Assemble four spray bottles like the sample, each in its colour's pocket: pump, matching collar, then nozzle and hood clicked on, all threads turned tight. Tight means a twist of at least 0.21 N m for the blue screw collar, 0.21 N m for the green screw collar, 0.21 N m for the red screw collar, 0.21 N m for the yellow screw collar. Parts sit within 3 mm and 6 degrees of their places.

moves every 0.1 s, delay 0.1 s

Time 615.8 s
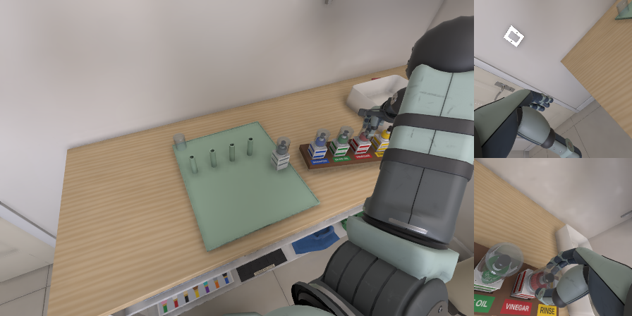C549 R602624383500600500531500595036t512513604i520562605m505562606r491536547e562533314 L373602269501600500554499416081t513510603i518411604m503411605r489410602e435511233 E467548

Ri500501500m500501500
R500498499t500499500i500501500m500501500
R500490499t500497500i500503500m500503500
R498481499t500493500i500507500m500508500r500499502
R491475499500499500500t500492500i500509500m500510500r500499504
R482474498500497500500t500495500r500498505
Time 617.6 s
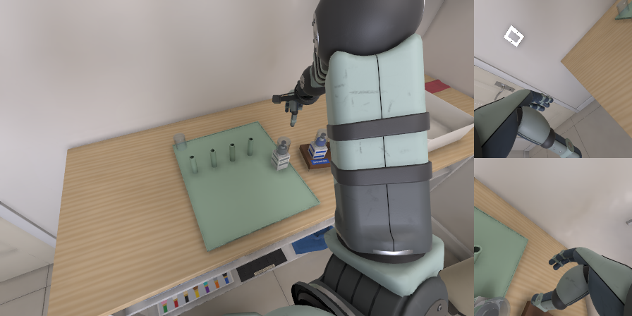C549 R535612387500600499501501600056t512505604i520573605m505574605r491534555e525521306 L373602269501600500554499416081t513510603i518411604m503411605r489410602e435511233 E467548

R438499502500492500500
R438499502500492501500
R438499502500492501500
R439499503501492500500
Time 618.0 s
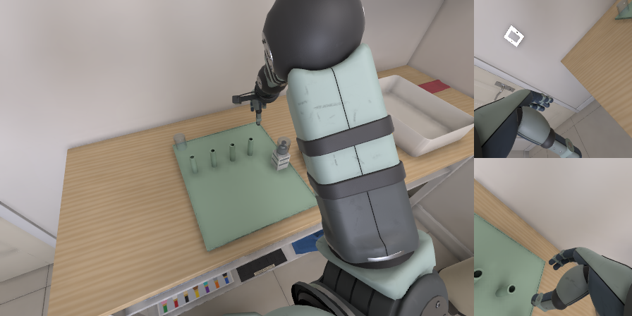C549 R508613388500600499490501599056t512505604i520573605m505574605r491534555e513524304 L373602269501600500554499416081t513510603i518411604m503411605r489410602e435511233 E467548

R439501502501492500500
R438502502500492501500
R438504502500492501500
R439507502500492500500
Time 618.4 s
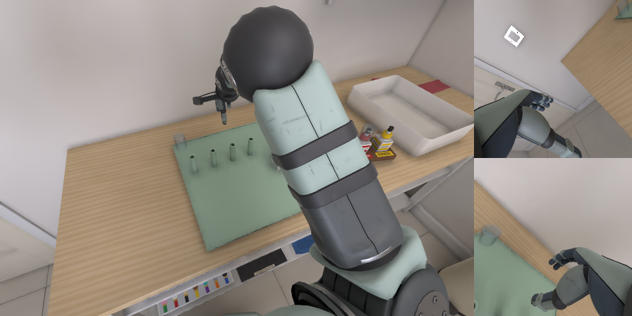C549 R481613389500600499478501598056t512505604i520573605m505574605r491534555e503529304 L373602269501600500554499416081t513510603i518411604m503411605r489410602e435511233 E467548

R441513502500492500500
R444519502500493500500
R453525502501494501500
R466529501501495501500
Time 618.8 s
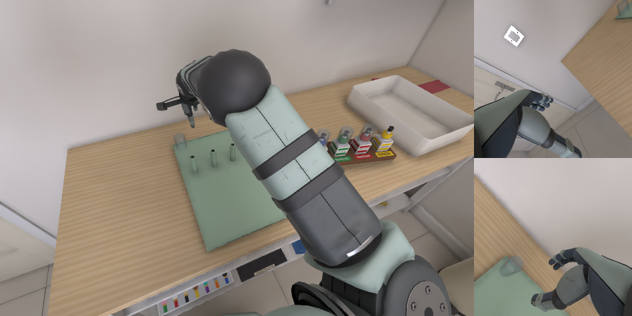C549 R455619390500600498467502594056t512505604i520573605m505574605r491534555e494542308 L373602269501600500554499416081t513510603i518411604m503411605r489410602e436511233 E467548

R481528500500496501500
R492522500
R499512500501499500500
hold
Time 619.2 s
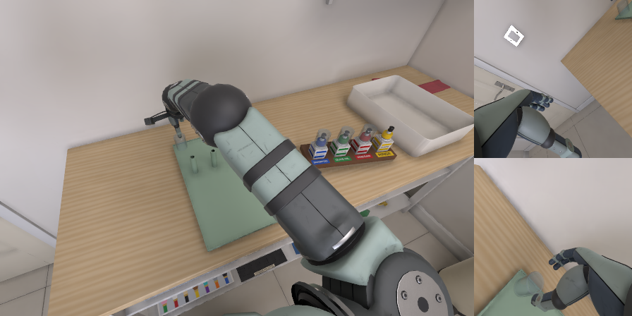C549 R445631391499600499462501593056t512505604i520573605m505574605r491534555e491554311 L373602268501600500554499416081t513510603i518411604m503411605r489410602e436511233 E467548

hold
hold
R501499499
hold
hold
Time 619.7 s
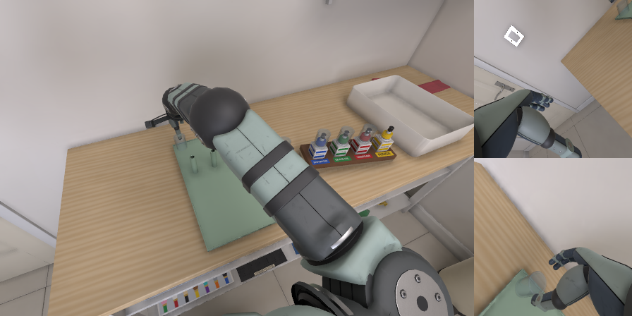C549 R445632391500600499462501592056t512505604i520573605m505574605r491534555e490554311 L373602269501600500554499416081t513510603i518411604m503411605r489410602e436511233 E467548

R502499499
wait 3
R502505500
R502511500
R501517500
